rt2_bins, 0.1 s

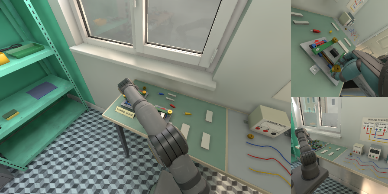R 360 348 58, 0 0 -100, 9 -100 0, 21, tips 14 22 104, 17 57 106, 4 54 105. Base. Head 26 45. Camera 12 196 592, 63 31 -71, 44 -90 0

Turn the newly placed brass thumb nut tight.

0 128 128 128 128 128 157 179 128 126 128 128 129 128 128 129 128 128 128 128 128 128
